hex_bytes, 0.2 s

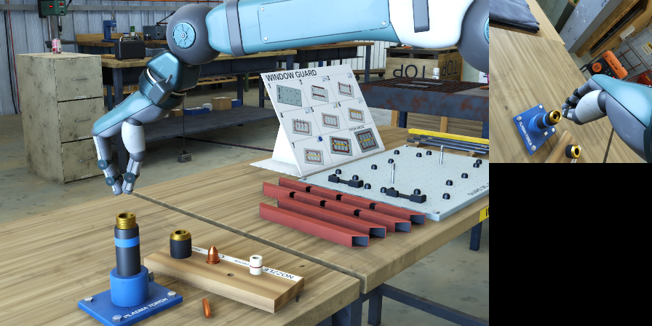R -171 232 760, 1 100 0, -93 1 36, 0, tips 15 41 124, 21 52 125, 4 53 125. Camera 420, 0 25 97, 100 0 0

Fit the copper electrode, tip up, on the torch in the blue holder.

800800800800800800FFF800800800800800800800800800
